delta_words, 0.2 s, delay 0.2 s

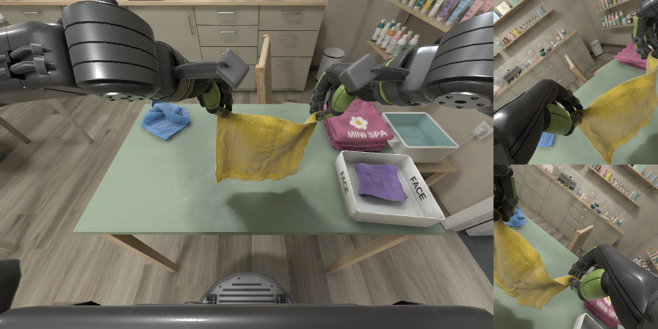R 148 238 319, -16 96 23, -19 -25 95, 2, tips 14 42 122, 22 58 125, 5 59 126, -12 52 122, -27 54 110. L -48 235 319, 16 96 22, -22 25 -94, 0, tips 17 -45 121, 22 -60 126, 4 -57 125, -12 -53 122, -28 -55 109. Base. Head 0 52. Camera 521, 0 79 62, 100 0 0

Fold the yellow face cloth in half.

R left 1 close 2t503515494i499487495m500494497r500500500l500500500 L left 1 down 1t500487494i498513495m500505498r500500500l500500500
